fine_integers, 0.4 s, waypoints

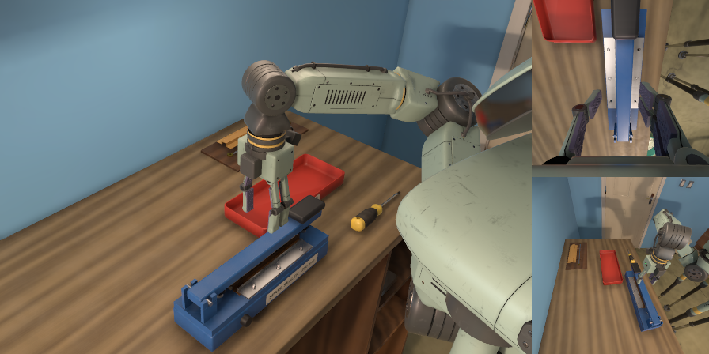R 553 124 179, 0 0 -100, -96 -29 0, 60. Base. Camera -90 548 793, 68 -45 -57, -53 -85 4
55250,12382,17862,25195,-18742,-1,5988,0,0,0

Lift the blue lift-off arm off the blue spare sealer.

54308,12755,9832,25335,-18678,12,5070,-5,-17,0
